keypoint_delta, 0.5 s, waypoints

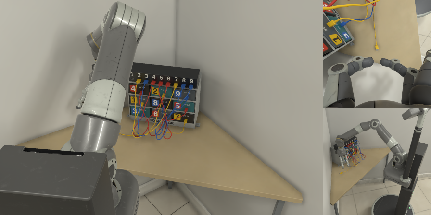R -251 767 1127, -1 100 1, -65 0 -76, 15, tips 0 -21 158, 30 125 157, 0 18 160, -30 125 156. Base. Camera 955, 0 59 81, 100 1 0

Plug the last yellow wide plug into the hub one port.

R498646506484500503498500503t500500500i500501499m500500500r500500500 B500500500
